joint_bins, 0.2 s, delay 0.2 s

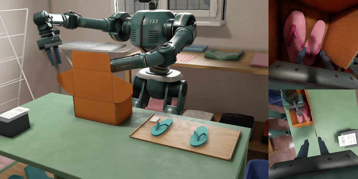R joints 102 29 -96 53 -66 92 -70, 599 -202 263, -3 28 -96, 100 9 0, 32. L joints 76 8 -92 65 88 -86 -29, 490 12 35, -17 -2 -98, -98 -8 17, 46. Torso joints 430. Base. Camera 1489 821 565, -79 -52 -33, -54 84 -3

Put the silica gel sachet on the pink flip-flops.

128 128 128 128 128 128 128 73 135 128 133 129 132 119 128 107 128 128 128 128
